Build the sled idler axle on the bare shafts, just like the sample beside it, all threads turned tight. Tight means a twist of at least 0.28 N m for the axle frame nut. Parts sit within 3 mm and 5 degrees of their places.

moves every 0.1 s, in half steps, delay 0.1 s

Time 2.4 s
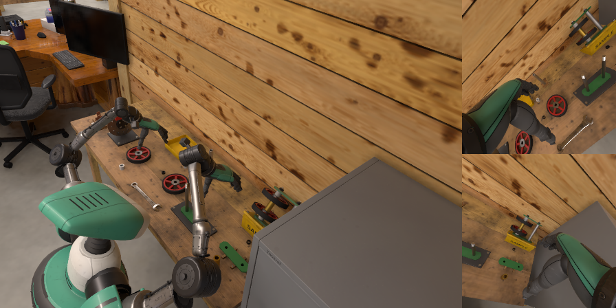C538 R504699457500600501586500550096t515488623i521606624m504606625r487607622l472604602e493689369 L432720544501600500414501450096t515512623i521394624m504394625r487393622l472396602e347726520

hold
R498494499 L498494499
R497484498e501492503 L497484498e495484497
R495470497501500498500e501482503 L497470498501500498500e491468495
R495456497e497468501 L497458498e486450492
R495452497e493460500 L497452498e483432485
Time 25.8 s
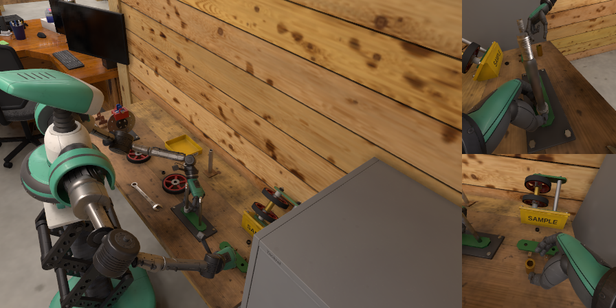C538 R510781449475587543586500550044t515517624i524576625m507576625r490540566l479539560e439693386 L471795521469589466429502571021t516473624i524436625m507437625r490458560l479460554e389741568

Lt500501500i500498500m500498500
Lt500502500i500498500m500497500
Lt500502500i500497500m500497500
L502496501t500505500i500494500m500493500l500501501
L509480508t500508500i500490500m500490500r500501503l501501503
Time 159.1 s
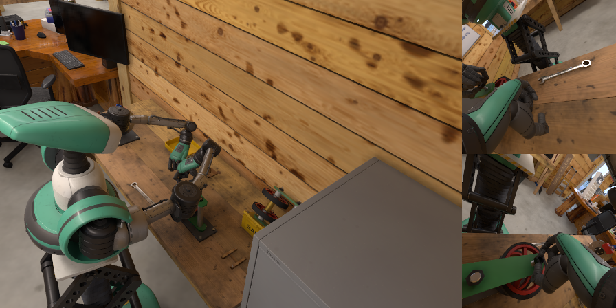C538 R469756523500600500400500500006t517532605i518561607m506545563r490543556l478542551e477703447 L453774567500600501543500590017t517476607i517430608m507457574r490460566l479461560e391704562

R502504497
R504504498
R503504499
R503504502
hold
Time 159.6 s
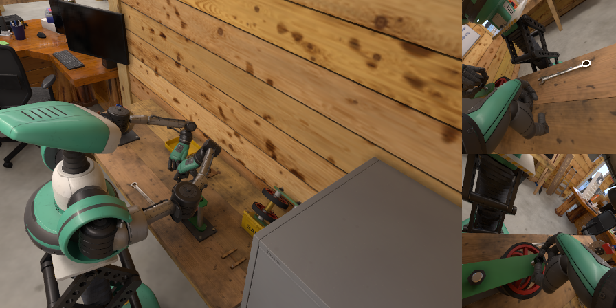C538 R470757523500600500400500500006t518532605i518561607m506545563r490543556l478542551e477703447 L453774566500600501543499591017t517476607i517430608m507457574r490460566l479461560e391704562

hold
R498502503
R496498502
R495498501
R495498501
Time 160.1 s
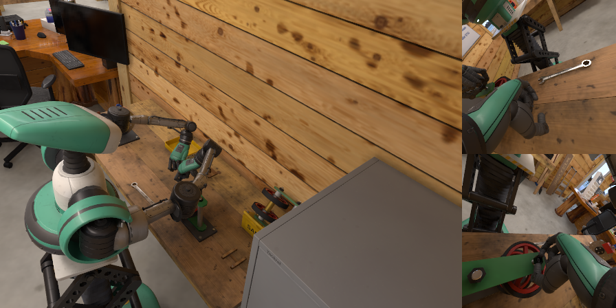C538 R470757523500600500400500500006t518532606i518561607m506545563r490543556l478542551e476704447 L453774566500600501543499590017t517476607i517430608m507457574r490460566l479461560e392704562

hold
R494498499
hold
R495498497
R497500498i501493496
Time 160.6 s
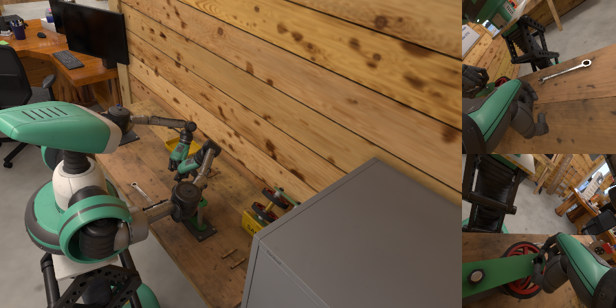C538 R470757523500600500400500500007t518531607i519560607m506545563r490543556l478542551e477704447 L453774567500600500543500591017t517476607i517430608m507457574r490460566l479461560e391704562

R498500499t500505499
hold
hold
hold
R497506501500498500500i501494496
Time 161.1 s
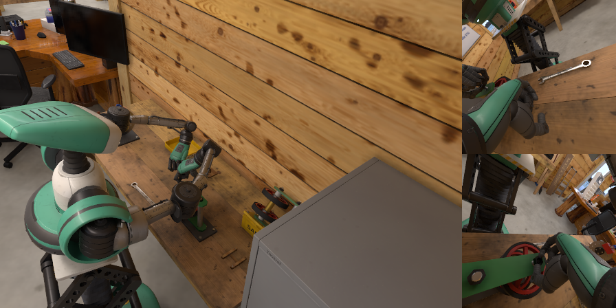C538 R470757523500600500400500500007t518530608i518560607m506545563r490543556l478542551e477704447 L453774567500600501543500591017t517476607i517430608m507457574r490460566l479461560e391704562

R497514501500506500500t500505497
R497512501500542500500e537510457
R499504502500580500500i501494497e565512415
R501502498500600500500t500507497i501493497
R499502497500604500500
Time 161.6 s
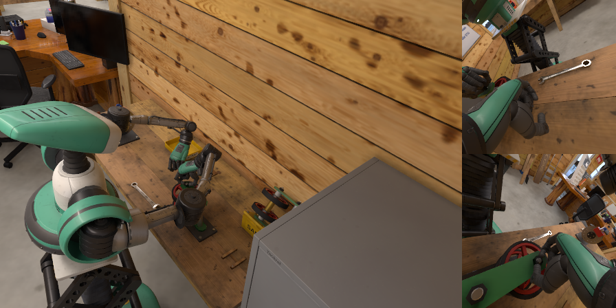C538 R471759523500600500411500546007t518530607i518560606m506545563r490543556l478542551e487706433 L453774566500600501543500590017t517476607i517430608m507457574r490460566l479461560e392705562

R498504499500600500500e542488418
R497504498500594500500
R497502498500590500500
R495504497502586501500e515480472
R494502499502574501500e505510480
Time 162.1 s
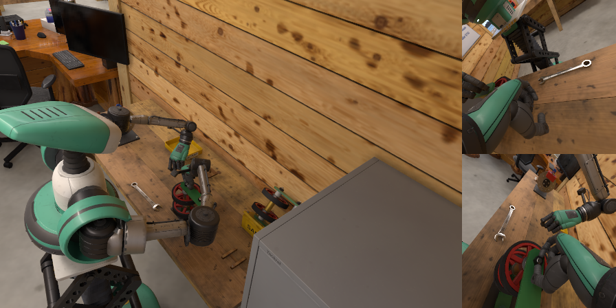C538 R472759523500600500476500597007t516530607i518560607m506545563r490543556l478542551e494701418 L453774566500600501543500590017t517476607i517430608m507457574r490460566l479461560e392704562

R493502500502542501500
R495502501500514500500
hold
hold
R496502500498542499500t503508496e493528503
